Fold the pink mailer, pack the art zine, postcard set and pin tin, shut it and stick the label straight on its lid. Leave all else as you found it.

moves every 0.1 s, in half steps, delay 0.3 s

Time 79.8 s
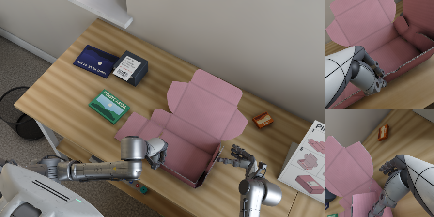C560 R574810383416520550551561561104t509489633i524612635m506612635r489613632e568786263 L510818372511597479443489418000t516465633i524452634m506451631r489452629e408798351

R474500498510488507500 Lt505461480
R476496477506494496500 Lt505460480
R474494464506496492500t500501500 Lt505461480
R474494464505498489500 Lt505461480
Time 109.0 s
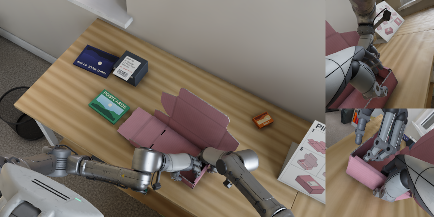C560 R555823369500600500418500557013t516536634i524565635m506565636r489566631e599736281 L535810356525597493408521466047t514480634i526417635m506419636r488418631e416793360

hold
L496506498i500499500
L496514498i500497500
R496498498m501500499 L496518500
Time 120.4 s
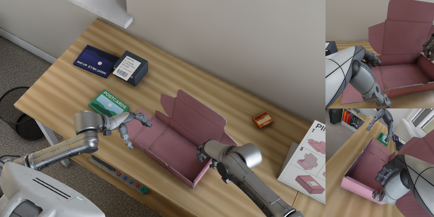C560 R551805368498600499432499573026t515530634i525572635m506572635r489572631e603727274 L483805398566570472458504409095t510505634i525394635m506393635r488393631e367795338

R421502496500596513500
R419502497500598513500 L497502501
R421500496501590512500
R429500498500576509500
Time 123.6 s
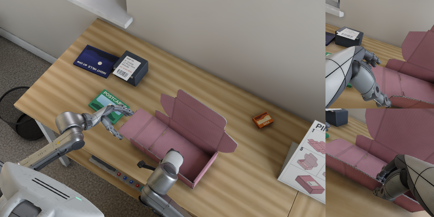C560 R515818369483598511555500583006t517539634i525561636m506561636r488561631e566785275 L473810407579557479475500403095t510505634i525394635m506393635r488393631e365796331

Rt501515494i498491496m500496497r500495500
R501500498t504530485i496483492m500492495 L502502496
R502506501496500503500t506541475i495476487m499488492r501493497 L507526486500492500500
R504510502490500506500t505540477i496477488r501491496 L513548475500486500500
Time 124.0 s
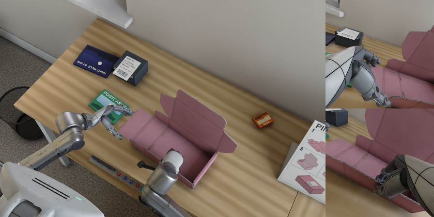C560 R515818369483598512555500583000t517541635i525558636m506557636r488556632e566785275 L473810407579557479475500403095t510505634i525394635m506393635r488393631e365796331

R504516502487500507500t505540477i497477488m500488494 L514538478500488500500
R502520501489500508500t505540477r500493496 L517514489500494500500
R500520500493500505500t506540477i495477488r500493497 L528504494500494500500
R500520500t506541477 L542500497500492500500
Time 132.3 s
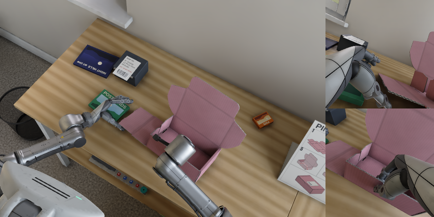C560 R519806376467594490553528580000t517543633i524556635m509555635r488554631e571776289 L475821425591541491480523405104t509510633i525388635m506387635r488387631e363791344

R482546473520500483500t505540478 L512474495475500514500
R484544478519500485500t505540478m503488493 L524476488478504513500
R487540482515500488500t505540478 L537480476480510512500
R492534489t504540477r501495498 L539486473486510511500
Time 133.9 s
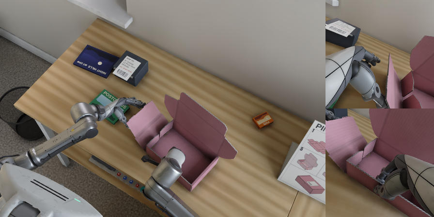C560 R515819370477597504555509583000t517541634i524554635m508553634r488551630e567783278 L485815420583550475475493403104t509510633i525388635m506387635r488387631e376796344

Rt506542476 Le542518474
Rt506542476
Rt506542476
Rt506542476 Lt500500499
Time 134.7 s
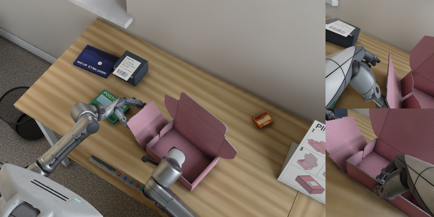C560 R515819370477597504555509583000t517541634i524554635m508553634r488551630e567783278 L485814420583550475475493403104t509510632i525388635m506387635r488387631e386802336

Rt506542476 L547500475505518507500t502489500i500507499m500510500r500510500
Rt506542476 L549502471507518508500t502491500m500511500r500510500
Rt506542476 L543500468512520504500t501491500i500506499m501511500r500510500
Rt506542476 L534496468518522500500t502490500i500507500m501511500r500510500
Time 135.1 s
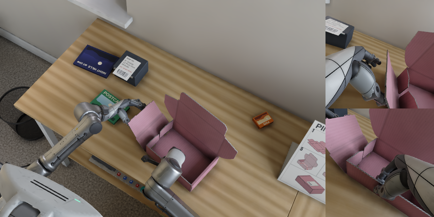C560 R515819370477597504555509583000t517541634i524554635m508553634r488551630e567783278 L491815416579553469467495406086t511498634i525398636m506395635r488396631e388801339

Rt506542476 L526492466528526498500t502490500i500509500m500510500r500511500
Rt506542476 L524490465535528498500t501497500i500510500r500510500
Rt506542476 L521488468536530496500t500498500i500510500m500505500r500505500
Rt506542476 L519488472537532494500t500498500i501505500m500504500r500503500
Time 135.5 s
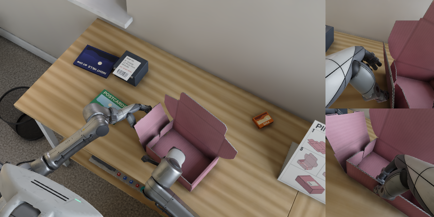C560 R515819371477597504555509583000t517541634i524554635m508553634r488551630e567783278 L499814408571561465449510415059t513485634i525408635m507411635r488411631e387799343

Rt506542476 L519488476537536494500i501504500e474470554
Rt506542476 L517488480539542495500t500497500e478460570
Rt506542476 L520486479538546492500t501488498i501508499m500504499
Rt506543476 L523488473539550491500t501478496i502515498m500507498
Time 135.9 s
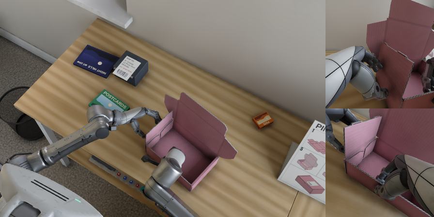C560 R515819370477597504555509583000t517541634i524554635m508553634r488551630e567783278 L502812403566568466433531433053t513484634i523414635m506415635r488415631e382795352

Rt506544476 L524492472539552491500t501479495i503517498m500507498
R496520503t506545476m498493496 L523496469536556491500t498510502i504502501m501498501e532470557
Rt506545476 L524500470533558492500i504495502
Rt506544476 L517498489534556490500i504489503
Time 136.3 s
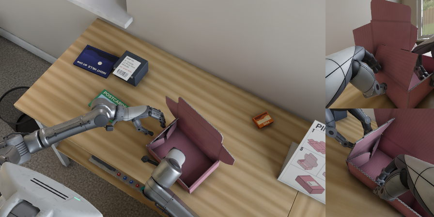C560 R516819370478597504555509583000t516538634i524552633m508551632r489548629e567784277 L505810402560574468420551469027t516464631i519422633m506422634r488416631e379784368

Rt506544476 L514498498531556491500i504493501m500498500
Rt506544476 L513500502530554495500i504496501
Rt506544476 L511500501530548502500i501500500
Rt506544476 L512502499529542508500i499502500m500498501
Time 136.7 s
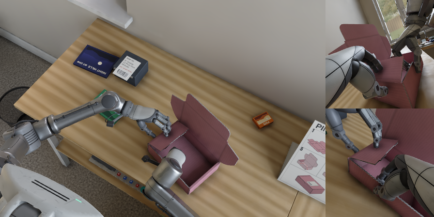C560 R516819371477597504555510583000t517539634i524553634m507551632r489548629e567784278 L509809398552578465421559517049t513482634i525415636m507418635r488416631e390781377

Rt506544476 L513508497530532520500i498503499
Rt506544476 L513514496535524532500
Rt506544476 L513520497535516536500
Rt506544476 L512526499531508536500
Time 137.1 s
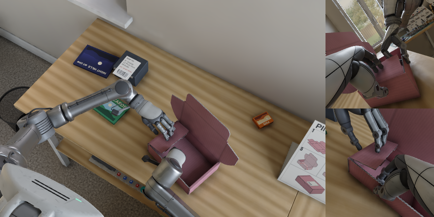C560 R516819371477597504555510583000t517539634i524553634m507551632r489548629e567784278 L511811398537588470429547552050t513482634i526416636m507417635r488416631e402773385

Rt506544476 L508528502526502529500
Rt506544476 L505526503519500523500
Rt506544476 L504518502513500514500
Rt506544476
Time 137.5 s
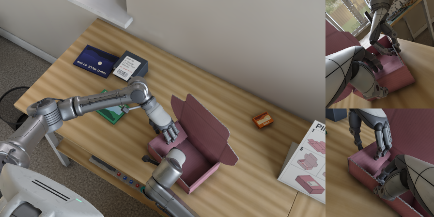C560 R516819371477597504555510583000t517539634i524553634m507551632r489548629e566784278 L512816398512599490426515565051t513482634i525416635m507414635r488416631e409767391

Rt506544476 Lm499502500
Rt506544476 L497500501
Rt506544476 L497502501499500502500t500498499m500501500r500502500
Rt506544476 L503506499503506504500t501495500r500505500
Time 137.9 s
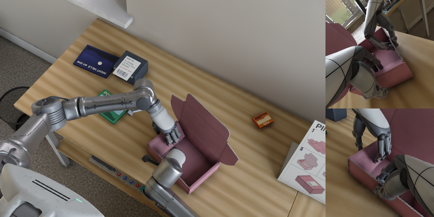C560 R516819371477597504555510583000t517539634i524553634m507551632r489548629e566784278 L512818399506600496425507566051t513482634i525416635m506414636r488416631e411766392

Rt506544476 L509508496504514505500t501495500m500501500
Rt506544476 L510510494507514508500t501496500r500499500
Rt506544476 L509514496509510509500t501496500
Rt506544476 L513514502509506509500t501496500
Rt506544476 L514514507511502510500t500496499i500503500m500502499r500501500
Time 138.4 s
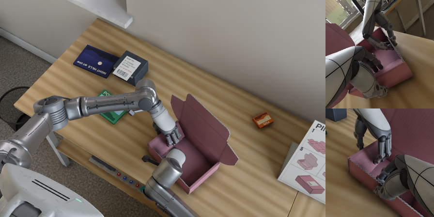C560 R516819371477597504555510583000t517539634i524553634m507551632r489548629e566784278 L514819398503600497429504571046t514478634i525416635m506415636r488419631e415765392

Rt506544476 L511512510512500511500t500492498i499505499m500503499
Rt506544476 L509510509511500510500t501491498i499506499m500504499
Rt506544476 L504506509510500507500t500490498r500502500
Rt506544476 L501502507508500506500t500490498i500505500
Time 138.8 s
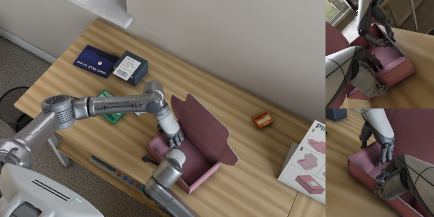C560 R516819371477597504555510583000t517539634i524553634m507551632r489548629e566784278 L516822399495600505432493573044t514476634i525417635m506416635r488417631e421763393

Rt506544476 L499502506506500505500t500490498i500505500m500502500r500502500
Rt506544476 L497502505t500491498i499506499m500503500r500502500
Rt506544476 L498500504502500501500t500490498i499507499m500503500r500502500
Rt506544476 L499500502502500501500t499490498i499508499m500503500r500502500
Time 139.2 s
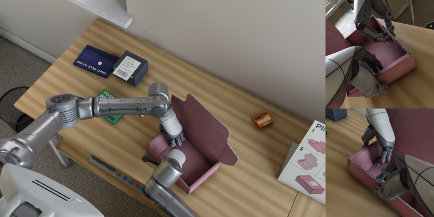C560 R516819371477597504555510583000t517539634i524553634m507551632r489548629e566784278 L516824401489599511433484572035t515470633i525420635m506419634r488420631e424762393

Rt506544476 Lt499489498i500508499m500503500r500503499
Rt506544476 Lt499488497i500508499m500504500
Rt506544476 Lt499486496i500508498m500504499r500502500
Rt506544476 Lt499484495i499509498m500504499
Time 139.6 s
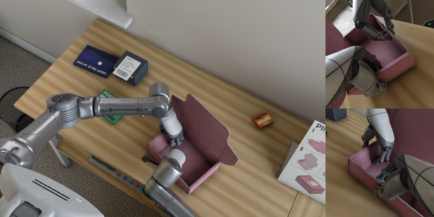C560 R516819371477597504555510583000t517539634i524553634m507551632r489548629e567784278 L516824402488598513433482572028t516467633i524424635m506422635r488422631e424761393

Rt506544476 Lt499483495i499510498m500504499r500502500
Rt506544476 Lt499482495r500502500
Rt506544476 L501500498499500497500t499480494i499511498m500504499r500503500
Rt506544476 L500500500496500495500t499479493i499512497m500505499
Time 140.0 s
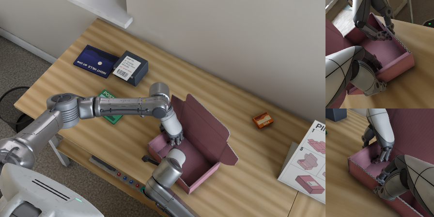C560 R516819371477597504555510583000t517539634i524553634m507551632r489548629e567784278 L516824402488598513433482572025t516467633i525426635m506425634r488425631e424761393

Rt506544476 L499498502492500494500t500477493i499513497m500506499r500503499
Rt506544476 L499498502491500491500t500476492r500503499
Rt506544476 L496498503489500490500t500475491i499513496m500505498r500503499
Rt506544476 L496498503488500489500t499474490i499514496m500506498r500502500
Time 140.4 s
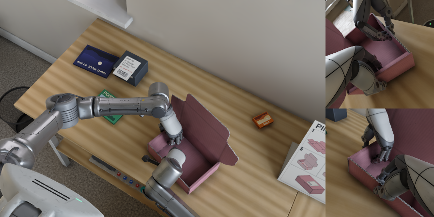C560 R516819371477597504555510583000t517539634i524553634m507551632r489548629e567784278 L515823402490599511433485572024t516466633i525427635m506426634r489427631e423762393

Rt506544476 L495500504487500486500t499474490i498515496m500507498
Rt506544476 L495498504485500486500t499474489i498516495r500503500
Rt506544476 L495498504484500487500t499473489m500507497r500504499
Rt506544476 L495498504486500488500t499473489i498517494m500508497r500505499
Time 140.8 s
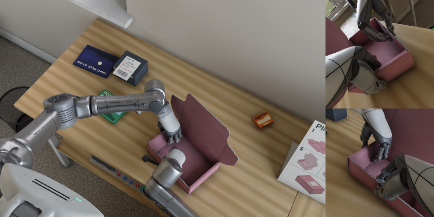C560 R516819371477597504555510583000t517539634i524553634m507551632r489548629e567784278 L515823402499600502432498573020t516463633i525428635m507427634r489428631e420763393

Rt506544476 L496498503487500486500t499473489i498517494r500505499
Rt506544476 L496498503488500487500t498474488i498517494m499507498
Rt506544476 L497496501489500490500t498473488i498516494m499507498r500505499
Rt506544476 L501496498492500494500t498474488m500506499
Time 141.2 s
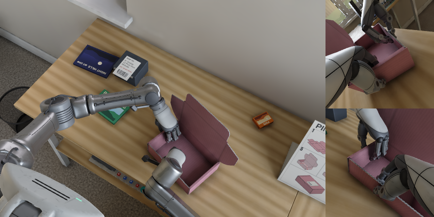C560 R516819371477597504555510583000t517539634i524553634m507551632r489548629e567784278 L514823403507600493432510573013t517459632i525431634m507430633r489430631e418765392

Rt506544476 L502498496t497474488i498514495
Rt506544476 L502498496t498472486i498515494m500506498r500503499
Rt506544476 L502498496498500499500t498470485i498516494m499507497
Rt506544476 Lt497469484i498517493
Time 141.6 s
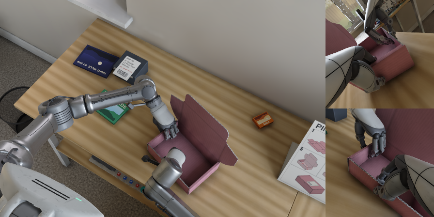C560 R516819371477597504555510583000t517539634i524553634m507551632r489548629e566784278 L514823404513598487433518572004t518456631i524436633m506435633r488434630e417766391

Rt504533486i497485493m499495498 L503498495500500500500t497468484i499518493m500508497r500504499
R496518498t501510497i499496498m500499499 L503498495508500506500t497467483i499519492m500509496
Rt500499500i500501500m500501500 L505498494513500514500t497467482
R496516498r500501500 L505498491518500518500t497467482i496518492r500504499e512480513
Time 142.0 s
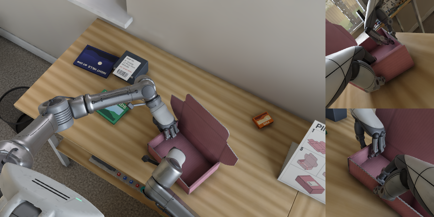C560 R516819371477597504555510583000t517539634i524553634m507551632r489548629e566784278 L514823404513598486433519572004t518456632i523436634m506435633r488434630e418766391

R496496498m500501500r500502500 L505496491520502517500t496468482
R496456500t500500499i500500499m500502500 L502496492520500515500t496468482
R490428506503496499500t500498499i500502499m501504500r500504500 L501496494514500512500t496467482r501504499
R476434521510486494500t499494499i500509500m501511501r500510501e508476542 Lt495467482m500509496
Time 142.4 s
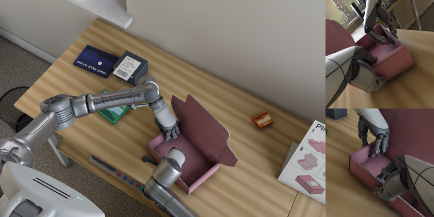C560 R515821371477597503555510583001t516536634i524556635m507552633r489549628e566784278 L514823404501600499432502574004t518456632i524437634m506436633r488435630e419762393

R461454536519472485500t499492500i501515501m500514502r500518502 L500500500t495466482r500504499
R446474549528454476500t499491500i500515501m499515502 Lt495466482
R440486550533446474500t499491501i500512501m499513502r500515501 Lt495466482
R462494530523464485500t498491501i500510501m499512501r500513501 Lt494466482r500505498
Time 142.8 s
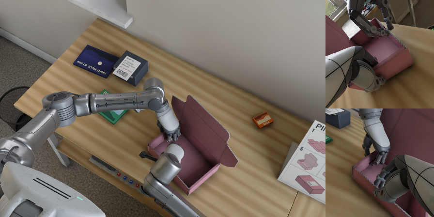C560 R512809374480598507549504587012t516533633i524562634m508560633r489556629e567780286 L514823403496600505433494574004t518456632i524437634m506436633r489436630e420761394

R487498507t499493500i500508500m499510500r500513501 Lt494466482
Rt499497500 L499498497t494466481m499509496
Ri500502500 Lt494466481
Lt494466481
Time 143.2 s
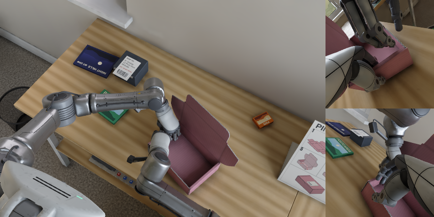C560 R503806383491598520521482596040t514522634i525578636m507578635r489576631e568778290 L514823404496600505433494574004t518456632i524437634m507436633r488436630e420761394

Lt494466481
R498500499 Lt494466481i499518493m500509496
L496498498t494466481
R498500499 Lt494466481i498517493
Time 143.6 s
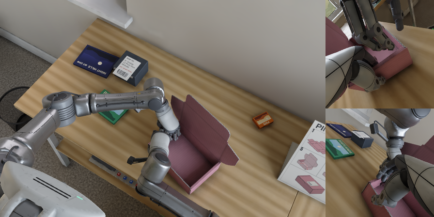C560 R503806383490597520521482596046t513520634i525582635m506582635r488582631e568778290 L514823403496600505433494574004t518456632i524437634m506436633r488436630e420761394

Lt494466482i497516494
L499500497t494466481
Lt494466481m500510496
R502504496500498500500 L498498499498500499500t494465481
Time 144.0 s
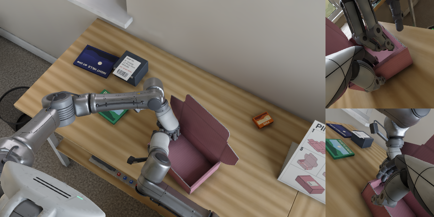C560 R503806383490597520521482596046t513520634i525582635m506582635r488582631e567778290 L514823403496600505433494574004t518456632i526437634m506437633r488437630e420761394

R504512497 L498498499496498495500t494465481
R504516497500498500500 L498498499495498493500t494465481
R502518496e505498496 L497498501494498495500t494465481
R499516497 Lt494466481
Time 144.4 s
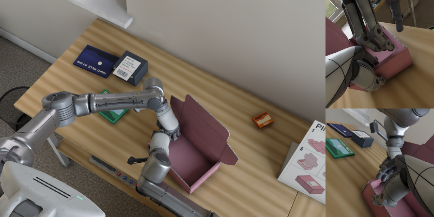C560 R504808383490597520520482596046t513520634i525582635m506582635r489582631e568778289 L514823403497600503432496573004t518456633i526437634m506437633r489437630e419762394

R499518497 Lt494466481
R499522497 L499498497501500498500t494466482
R499526497 Lt494466482
R499526497 Lt494466482i497515494
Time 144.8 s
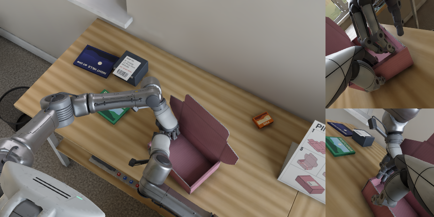C560 R504810383490597522520481596046t513520634i525582635m506582635r489582631e568778288 L514823404500600500431500573004t518456632i526437634m507437633r489436630e419762393

Lt494467482
Lt494467482
Ri500499501 Lt494467483i497514494
Lt496469484m500509495
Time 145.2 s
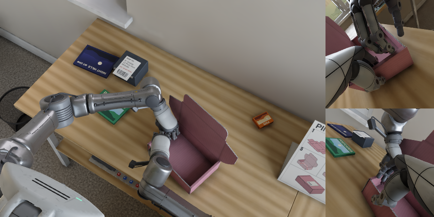C560 R504810383489597523520479596046t513520634i525582635m506582635r489582631e568779286 L514823404500600500431500573004t518457633i526437634m506437633r489436630e419762393

R501524498 Lt496484494i499507498m500504498r500502499
R501526498i500499502 Lt500501500i501500500m499500500r500499500
R502526496 Li500499500m499499500
Lm500499500
hold
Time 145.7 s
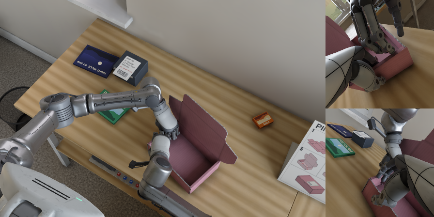C560 R504810383489597524520479596046t513520634i525582635m506582635r489582631e568779286 L514823403500600500431500573006t517458633i526437635m507436633r488436630e419762393

Lr500501500
Ri499498500 Lm500501500
Lt499503501i499499501m500498502r500499501
Ri499498500 Lt499501501i499498501m500497502r500500501
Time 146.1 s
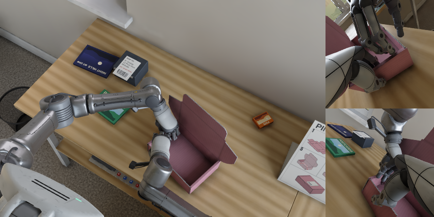C560 R504810383489597524520479596046t513520634i526582636m506582635r489582631e568779286 L514823403500600500431500573008t517460633i526436634m507435633r488436630e419762393

L500498500t500496499i499501500m500498501r500502501
Lt500502500i500501500m500501500r500499500
L501498503t499504500
Ri499497501 Li500499500
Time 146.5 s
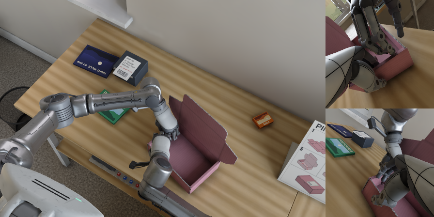C560 R504811383489597524520479596046t513520634i525582635m506582635r489582631e568779286 L514823403500600500431500573011t517461634i525435635m507433635r489436631e419762393

hold
hold
R502524496 Li500499500
R502514496i499497500 Lt500497500i500503500m500503500r500503500
R500502496 Lt501496500m500504500r500504500
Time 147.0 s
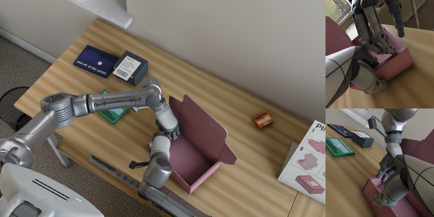C560 R504810383489597524520479596046t513520634i525582636m506582635r489582631e568779286 L514823403500600500431500573014t516465634i525435635m507435635r488434631e419762393

R500482491 Li500504500m500504500r500505500
R498462481 L498496499500498500500t501496500i500499500m500499500r501500500
R499454475i500500499e518480509 L496496498t500494498i499503499m500501499r500501500
R503460472i500502500 L493496496500498500500t502478491i498512495m500507497r500503499
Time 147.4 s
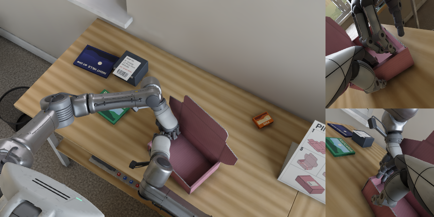C560 R504810382490597521520481596046t513520634i525582636m506582635r489582631e568779286 L514823404500600500431500573009t517462634i525437635m507437635r488437631e419762393

R507474481497500501500i501502500 L484496501500496500500t504465482i497521491m499512495r500506498
R511486492 L475498505500492500500t505462478i497523489m499513494r500507497
R513490497496502500500 L462500508500488500500t505462479
R511492497495502502500 L452500511500488500500t504463479
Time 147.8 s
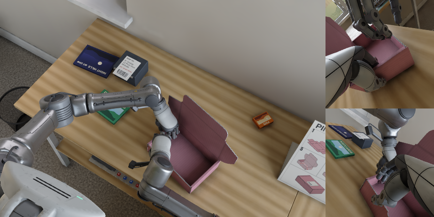C560 R505802377490597520520482596045t513520634i524581636m506582635r489582631e572776287 L513822404500600500430500572005t517459633i524438635m507438635r489438631e416763394

R511492497495502504500 L446498513500486500500t504463479i499524489r500504499
R511494497495504504500 L442498513500484500500t504463479
R511494497495504502500 L439498514500484500500t504463479
R510496498495502502500 L439500514500486500500t504463479i496523489r500505498
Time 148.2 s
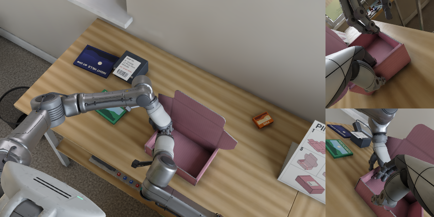C560 R508800377488598517522486597046t513520634i525581636m506582635r489582631e574774286 L503822407500600500423500564003t517457633i522438635m506439634r489441630e405764393

R509496500495502502500 L444500514500486500500t504463479
R510496498496502503500 L449500512499488502500t504463479
R508496497496502503500 L457498509499490502500t504463479
R505498498 L470498507500492500500t504463479
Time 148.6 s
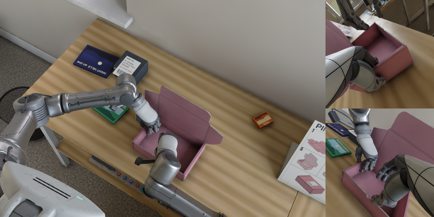C560 R510799376486598514524490597046t513520634i525581636m506582635r489582631e575773287 L492822410501600500417501556003t517458633i525439635m506439635r488440631e391764392

R503498499 L482500504t504463479
R501498498500502500500 Lt504463479
Lt503463479
Lt503463479
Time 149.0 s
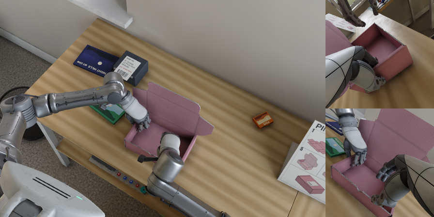C560 R511799376485598511525492597046t513520634i525581636m506582635r489582631e576772287 L483822412501600499413501550003t517458633i525439635m506439635r488440631e385764390

Lt503463479
Lt503463479
L500498496t503463479
R500498496 Lt503463479
Lt503463479
Lt503463480
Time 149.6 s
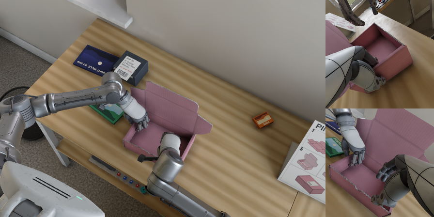C560 R511799376485598512526493596046t513520634i525581636m506582635r489582631e575772287 L483822412500600499413501550003t517458633i525439635m506439635r488440631e385763390

Lt503463480
Lt503463480
R529500497495502504500t500497500i500504500m500503501r500503500 L499498497502498501500t501480492i498512495m500506497r500503499
R582500493490508511500t499494500i500507500m500506501r500507500e547466461 Lt500500499i500501500m500501500r500501500
R620500476489514512500t499491500i500510500m500509500r500510500e565454430 L500496496500496500500t500501500i500499500m500499500r500499500
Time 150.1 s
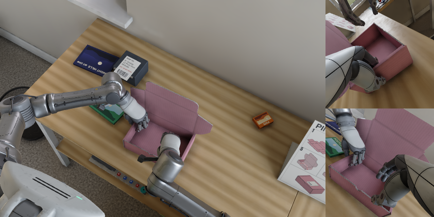C560 R511799376485598512526493596046t513520634i525581636m506582635r489582631e575772287 L483822412500600499413501550003t517458633i525439635m506439635r488440631e385764390

R628500451493514510500t498489500i500510500m500510500r500511500e564452402 L503494495500490500500
R624502433498510508500t498489500i500511500m500511500r500510500e556452382 L501480494500488500500t500499500i500499500m500499500r500498500
R619506426499508506500t498489500i500511500m500511500r500510500e548448376 L498452495i500498500m500499500
R609508428500508504500t498489500i500511500m500511500r500510500e537446384 L499428497t500503499i500495500m500495500r500495500
